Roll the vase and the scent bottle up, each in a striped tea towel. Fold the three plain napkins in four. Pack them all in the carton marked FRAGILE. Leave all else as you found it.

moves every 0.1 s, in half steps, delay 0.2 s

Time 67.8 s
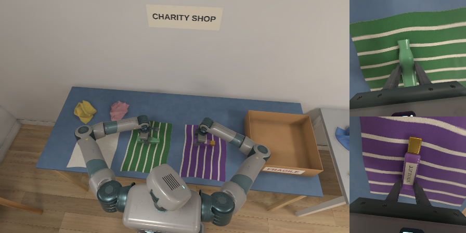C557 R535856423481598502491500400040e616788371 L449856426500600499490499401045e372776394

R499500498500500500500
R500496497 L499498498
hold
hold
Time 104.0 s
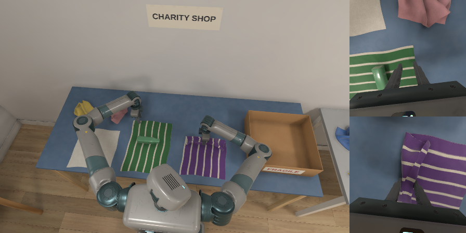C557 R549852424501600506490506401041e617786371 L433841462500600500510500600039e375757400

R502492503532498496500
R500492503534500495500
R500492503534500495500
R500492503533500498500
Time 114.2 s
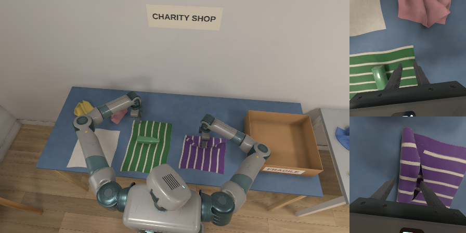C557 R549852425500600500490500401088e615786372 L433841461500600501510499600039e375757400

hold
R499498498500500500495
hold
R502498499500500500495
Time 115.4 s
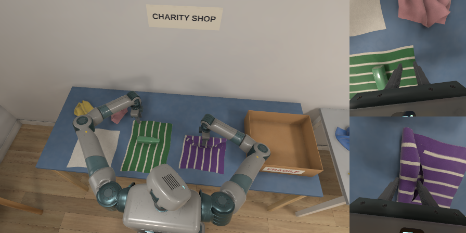C557 R549852425500600500490500401059e615786372 L433841461500600501510499600039e375757400

hold
R499498498500500500495
hold
R499498498500500500495
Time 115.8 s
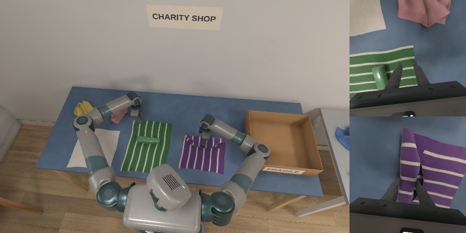C557 R549852425500600500490500401049e615786372 L433841461500600501510499600039e375757400

hold
R502498499500500500495
hold
hold
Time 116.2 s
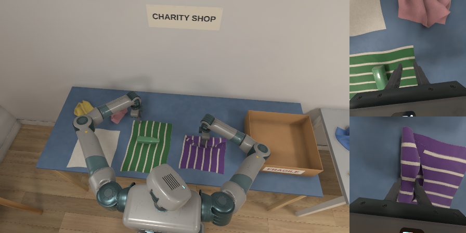C557 R549852425500600499490499401042e615786372 L433841461500600501510499600039e375757400

hold
R500498497502500499495
hold
hold
hold
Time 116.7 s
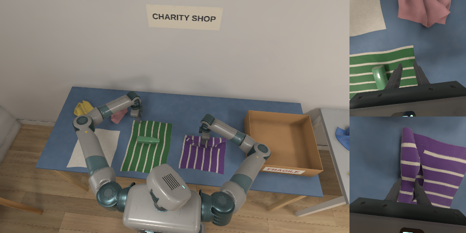C557 R549852425500600500490500401042e615786372 L433841461500600501510499600039e375757400

R499498498504500499500
R500496500510498500500
R500492500517498500500
R501492502523500498500
R500490503529500496500
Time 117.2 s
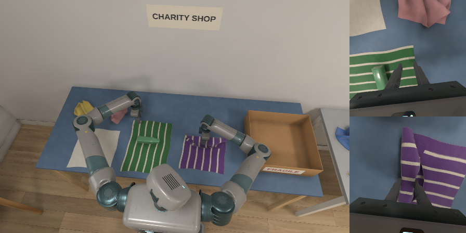C557 R549852425500600504490504401042e617786371 L433841461500600501510499600039e375757400

R501492502532500496500
R500492503533498498500
R500492503533500498500
R500492503533500498500
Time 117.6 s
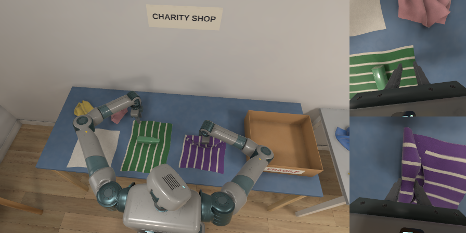C557 R549851426503597522491522403042e621788367 L433841461500600501510500600039e375757400

R500494503533500498500
R501496502532500496500
R501496502532500496500
R500498503534500495500
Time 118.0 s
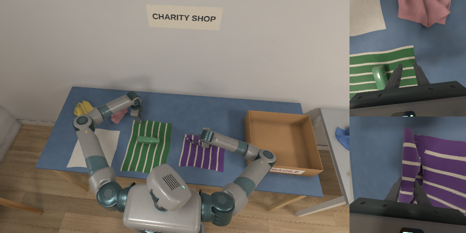C557 R549850427504591542491542410042e623791362 L433841461500600501510499600039e375757400

R500498503535500497500
R500498503535500497500
R501500502533500498500
R501500502532500496500
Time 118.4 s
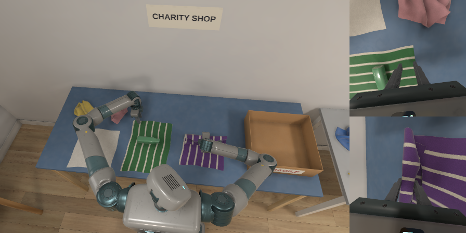C557 R549850428506580560492561421042e625796357 L433841461500600501510499600039e376757400

R502502503532500496500
R500502503532500496500e501528477
R500502503530500497500
R498502501523498498500
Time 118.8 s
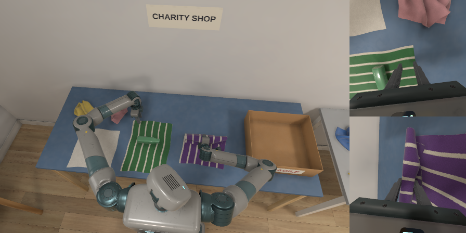C557 R549850428508565575494576435042e625802352 L433841461500600501510499600039e376757400

R498502501516498498500
R500500500509500498500
hold
hold
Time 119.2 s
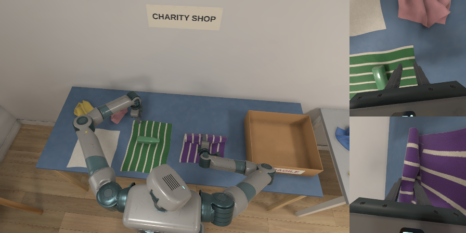C557 R549851429508554584495584446042e625805349 L433841461500600501510499600039e376757400

hold
hold
R500496500500500500510
R501494502500500500518
R500494503
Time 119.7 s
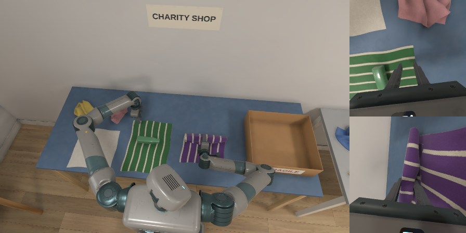C557 R549851429508553584495585447042e625806349 L433841461500600501510499600039e376757400

R500496503498500501513
R501492504
R501498502
R499496496
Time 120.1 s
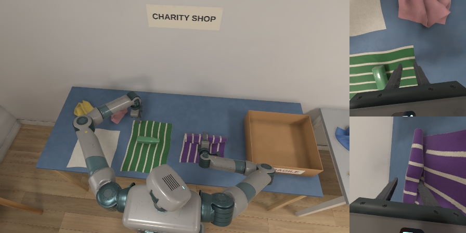C557 R549848430508552585495585448071e625805350 L433841461500600501510499600039e376757400

R499496486
R499496471
R496494458
R495492446
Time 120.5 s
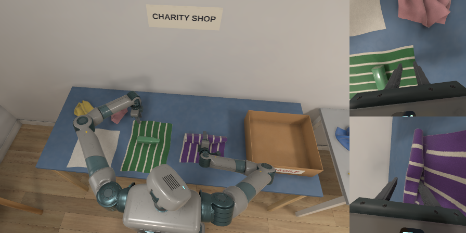C557 R549848429508553584495585447072e625805349 L433841462500600500510500600039e376757400

R494492445499500498500
R497492460490500500500
R498494477480500503504e503478518
R500492490472500503500
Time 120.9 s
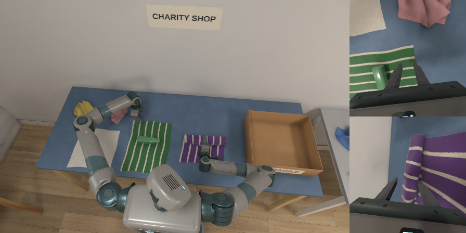C557 R548847420508554584495584446072e626806347 L433841461500600501510499600039e376757400

R498492494468500504505
R500490493465500503500
R500488493465500503500
R501486494465500503500
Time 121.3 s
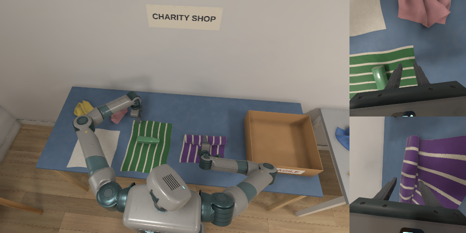C557 R548846418507568573493574433077e626800352 L433841461500600500510500600039e376757400

R499488496465500503500
R499490496464500505503
R500494497464500505500
R500494500465500503500
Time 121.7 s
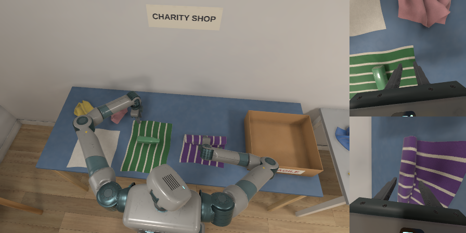C557 R548844418506581559492559420077e626795356 L433841461500600501510499600039e376757400

R499494506465500503500
R500494510465500503500
R502494513465502503500
R503494518465500503500
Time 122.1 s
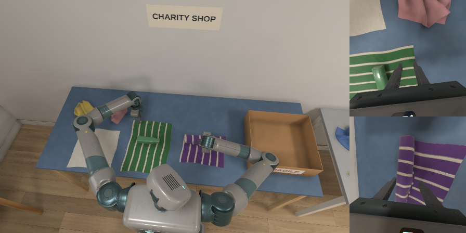C557 R548843418503593537491537408080e624788363 L433841461500600501510499600039e376757400

R501494519465500503500
R501494522468500504500
R500494520471500504500
R501496519477500502500
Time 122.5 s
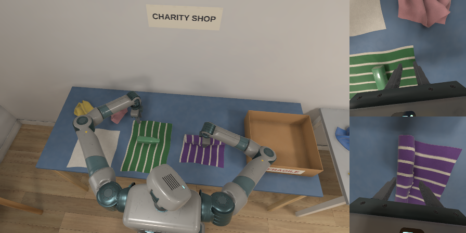C557 R549843422502599515491515402080e620785369 L433841461500600501510499600039e376757400

R501496512484500502500
R502498506491500502500
hold
hold
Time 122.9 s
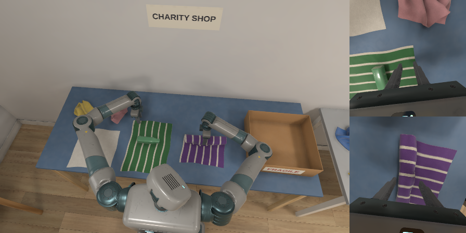C557 R549842425500600502490502400080e616784372 L433841462500600501510499600039e375757400

hold
R499504498
R500512500
R500522500499500498500
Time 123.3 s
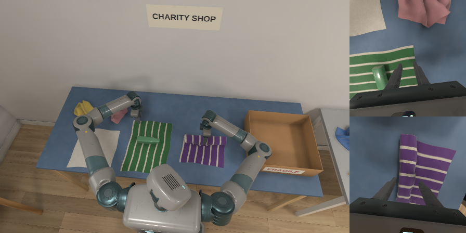C557 R549842425499600500490500400080e616784373 L433841461500600501510499600039e375757400

R502530499
R502534499e494512499
R502534499502502499500e496512498
R500528500
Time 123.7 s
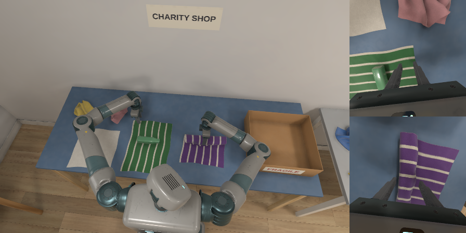C557 R549847426500600499491499400080e615785373 L433841461500600501510499600039e375757400

R500520500
R500510500
hold
R500500497
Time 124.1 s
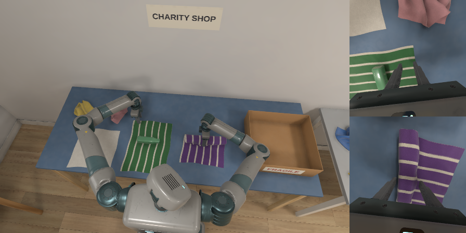C557 R549852426500600500490500401080e615787372 L433841461500600501510499600039e375757400

hold
hold
R500498497500500500495
hold
R499498498500500500495
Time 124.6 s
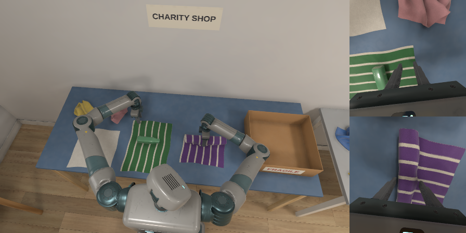C557 R549852426500600500490500401075e615787372 L433841461500600501510499600039e375757400

hold
R499498498500500500495
hold
R502498499500500500495
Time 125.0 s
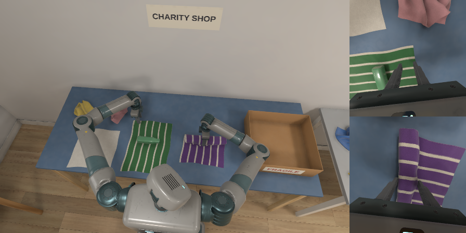C557 R549852426500600500490500401065e615787372 L433841461500600501510499600039e375757400

hold
R502498499500500500495
R500498497
R500498497502500499495
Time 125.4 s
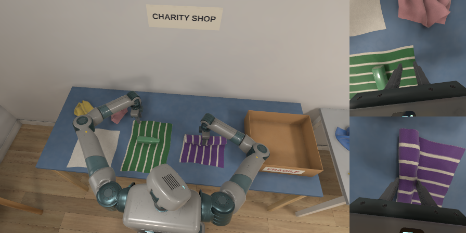C557 R549852426500600500490500401055e615787372 L433841461500600501510499600039e375757400

hold
R500498497500500500495
hold
R499498498500500500495
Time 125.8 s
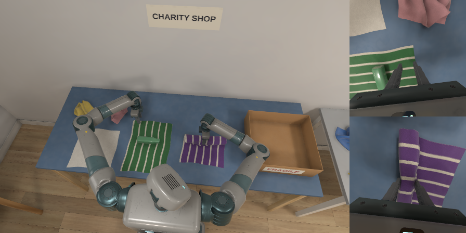C557 R549852426501600500490501401045e615787372 L433841461500600501510499600039e375757400

hold
R499500498500500500495
hold
hold
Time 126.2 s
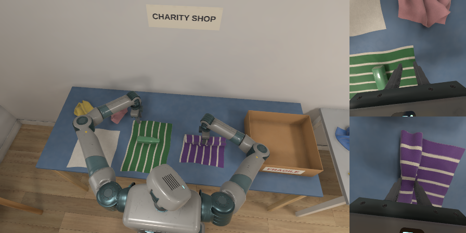C557 R549852426501600500490500401042e615787372 L433841461500600501510499600039e375757400

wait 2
R502498499506500501500
R500498500512500499500
R500496500519498499500
R500496500524498499500
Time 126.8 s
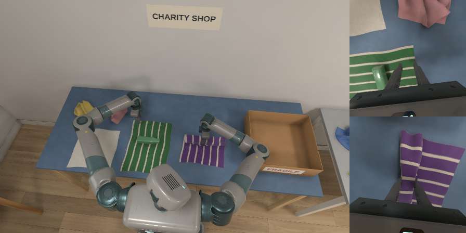C557 R549852426501600501490501401042e615787372 L433841461500600501510499600039e375757400

R500496500529500499500
R501494502533500498500
R501494502533500498500
R500496503533500498500
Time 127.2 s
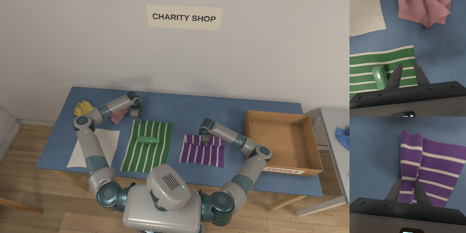C557 R549851426502599517490517402042e619789368 L433841461500600501510499600039e375757400

R500496503533500498500
R500496503535500497500
R502496503535500497500
R502496503534500495500
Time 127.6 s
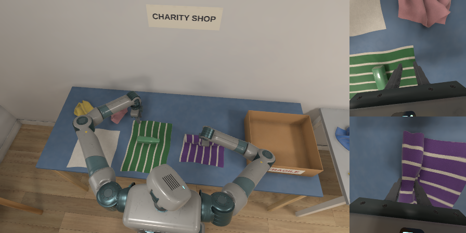C557 R549850427503594535491535407042e622790364 L433841461500600501510499600039e376757400

R501498502532500496500
R500498503533500498500
R500500503535500497500
R500500503535498497500
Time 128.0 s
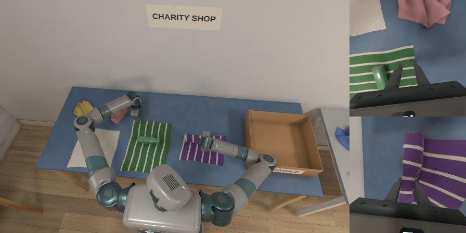C557 R549850428506583556492556418042e624796358 L433841461500600501510499600039e376757400

R501502502534500495500
R501504502532500496500
R501504502530500497500
R500504503529500499500e498526477
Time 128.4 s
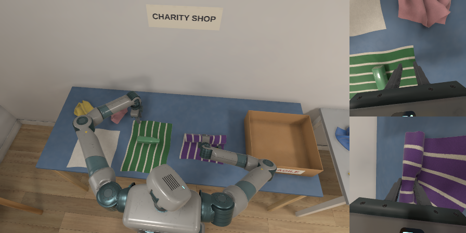C557 R549850429507568573494573432042e625802352 L433841461500600501510499600039e376757400

R500504503523500498500
R500506500518500497500
R500504500
hold
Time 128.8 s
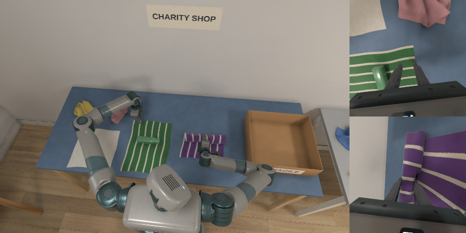C557 R549850429508555583495584445042e625806348 L433841461500600501510499600039e376757400

hold
hold
R501502502498500501510
R501498504498500501518
R502494506
